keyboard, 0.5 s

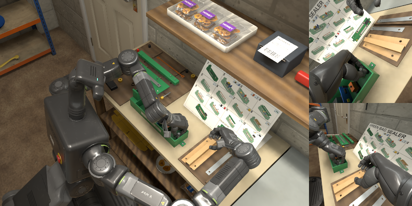R 237 1049 654, -46 86 23, 17 -17 97, 35, tips 15 22 124, 21 72 125, 4 72 125, -12 73 122, -28 74 109. L 111 1152 758, 2 100 3, -96 3 -27, 1, tips 16 -34 125, 16 -56 126, 7 -45 63, -10 -43 56, -22 -41 51. Base. Camera 2000, 0 77 63, 100 0 0

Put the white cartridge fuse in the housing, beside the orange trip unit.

L> f3 x1 thumb -2 8 2 index -1 -8 3
